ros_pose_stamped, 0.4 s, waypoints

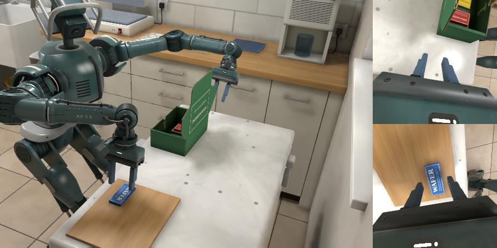R 493 -380 63, -1 -18 -98, -100 -1 1, 57. L 584 230 102, -4 -54 -84, -100 2 3, 34. Base. Camera 959 -1081 748, -32 81 -50, 92 39 5
right_pose: {position: {x: 0.4929, y: -0.3796, z: 0.0627}, orientation: {x: 0.708, y: -0.701, z: 0.061, w: 0.067}}
right_gripper: {position: 0.0567}
left_pose: {position: {x: 0.5835, y: 0.2303, z: 0.1019}, orientation: {x: 0.673, y: -0.683, z: 0.187, w: 0.214}}
left_gripper: {position: 0.0338}
base: {forward: 0.0000, left: 0.0000, turn_left: 0.000}

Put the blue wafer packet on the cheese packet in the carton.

right_pose: {position: {x: 0.4934, y: -0.3781, z: 0.0626}, orientation: {x: 0.709, y: -0.699, z: 0.062, w: 0.066}}
left_pose: {position: {x: 0.5832, y: 0.2304, z: 0.1022}, orientation: {x: 0.673, y: -0.683, z: 0.187, w: 0.214}}
base: {forward: -0.0005, left: 0.0003, turn_left: 0.000}
